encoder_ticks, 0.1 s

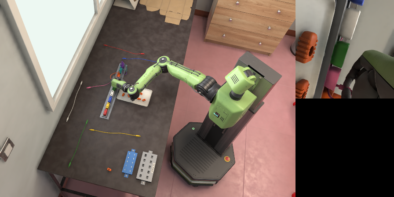R joints -12 75 97 -95 24, 325 -698 54, -61 -72 -33, 76 -65 1, 0, tips 16 39 106, 18 56 109, 6 45 63, -10 44 56. Torso joints 497. Base. Camera 1082 217 1669, -42 -34 -84, -72 69 7
1917,2901,3148,963,2321,0,16,39,106,18,56,109,6,45,63,-10,44,56,497,0,0,2048

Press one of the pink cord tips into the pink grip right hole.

1907,2897,3148,966,2328,0,23,67,83,25,29,84,6,44,63,-10,44,56,497,0,0,2048
